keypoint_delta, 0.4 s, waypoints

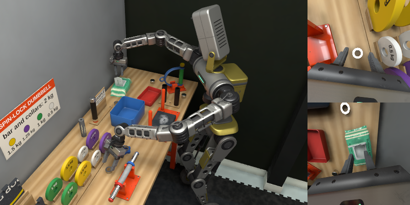R -218 1032 1641, -1 100 -4, -98 0 20, 32. L -208 1131 921, -34 88 -32, -68 0 73, 60. Base. Camera 1183, 1 62 79, 100 -2 0

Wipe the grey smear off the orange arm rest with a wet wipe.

R510552553481496464504496460 L500500500 B500500500
